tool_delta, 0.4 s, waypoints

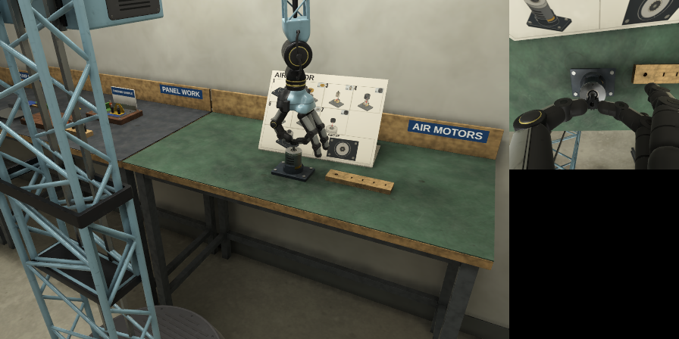R 115 510 1150, 0 100 0, 85 0 -53, 15, tips 0 -22 158, 30 96 176, 0 16 160, -30 96 176. Camera 625, -1 47 88, 100 2 0

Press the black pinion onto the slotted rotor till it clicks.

R499501502501501500486t500519488i500500500m500469477r500499501
